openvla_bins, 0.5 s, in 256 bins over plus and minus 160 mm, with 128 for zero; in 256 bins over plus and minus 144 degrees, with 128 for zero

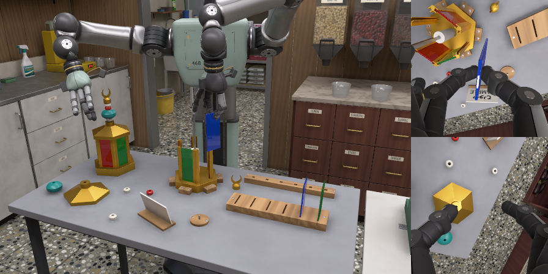R -375 -71 1192, 34 94 5, 12 1 -99, 53, tips 0 -36 145, 23 103 129, 0 35 147, -23 103 129. L 29 -75 1171, 3 87 49, 60 38 -70, 0, tips 0 9 144, 23 -80 144, 0 -6 146, -23 -77 145. Base. Camera 1489, -2 -93 -36

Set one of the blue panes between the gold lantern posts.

128 128 128 128 128 128 108 128 128 128 128 128 128 128 128 128 128 128 128 103 121 167 128 129 128 0 128 128 128 128 129 128 128 128 128 128 128 128 128 128 128
